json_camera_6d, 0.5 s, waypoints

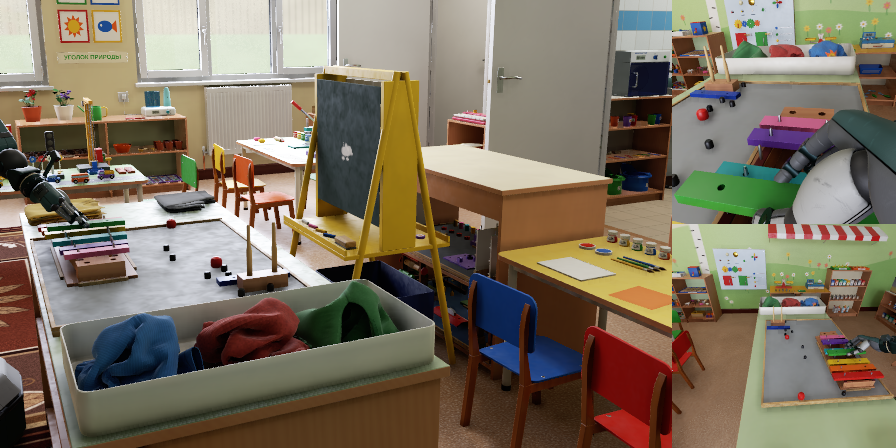R -614 -5 1800, 67 63 39, 34 21 -92, 14, tips 16 26 124, 15 67 126, 6 45 63. Base. Camera 534, 0 -97 -25
{"arm": {"position": [-0.614, -0.005, 1.800], "rotation": [0.659, -0.749, 0.067, 0.337, 0.214, -0.917], "gripper": 0.014, "thumb": [0.016, 0.026, 0.124], "index": [0.015, 0.067, 0.126], "middle": [0.006, 0.045, 0.063]}, "base": [0.000, 0.000, 0.000]}

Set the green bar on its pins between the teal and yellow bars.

{"arm": {"position": [-0.614, 0.011, 1.804], "rotation": [0.660, -0.748, 0.069, 0.337, 0.213, -0.917], "gripper": 0.000, "thumb": [0.017, 0.036, 0.122], "index": [0.016, 0.058, 0.123], "middle": [0.006, 0.045, 0.063]}, "base": [0.000, 0.000, 0.000]}
